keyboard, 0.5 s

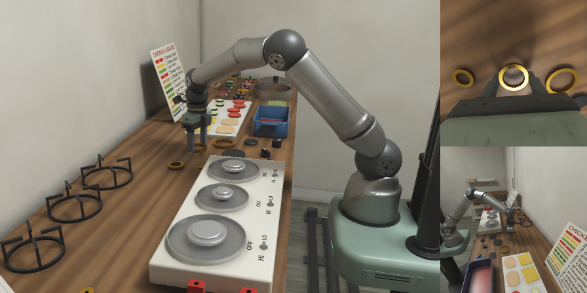R -72 484 1194, 0 100 0, 52 0 85, 61. Base. Camera 518, 0 38 93, 100 -1 0

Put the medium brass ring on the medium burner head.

> d44 r61 s100 x14
